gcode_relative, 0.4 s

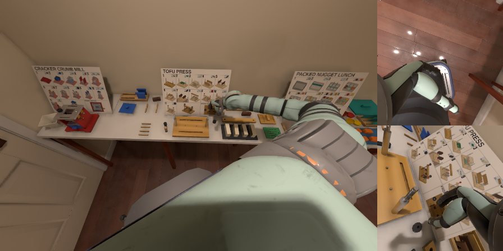R 414 -406 953, 0 0 -100, 100 3 0, 36, tips 13 15 105, 18 63 106, 4 64 105. L 160 204 618, 53 -68 -51, 27 -43 86, 81, tips 13 10 103, 18 -89 104, 3 -90 105. Base. Head -29 57. Camera 52 -35 1562, 47 -26 -84, -48 -88 0

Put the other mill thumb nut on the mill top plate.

T1 G91 G1 X-15.8 Y-3.7 Z-44.5 A0.0 B0.1 C4.2 S36.0
